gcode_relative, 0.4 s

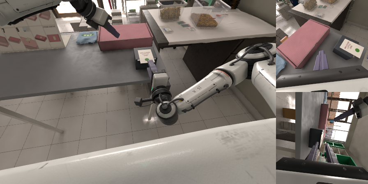R 497 -136 889, 99 -5 -13, 13 -1 99, 32. L 703 4 948, 41 -49 -77, -76 -65 0, 0. Base. Head -10 56. Camera 140 -12 1218, 55 -10 -83, -18 -98 0

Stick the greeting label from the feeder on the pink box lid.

T1 G91 G1 X1.7 Y0.5 Z-14.1 A-0.1 B-6.2 C-0.1 S31.5
T2 G91 G1 X0.0 Y0.0 Z0.0 A0.0 B0.0 C0.0 S3.8
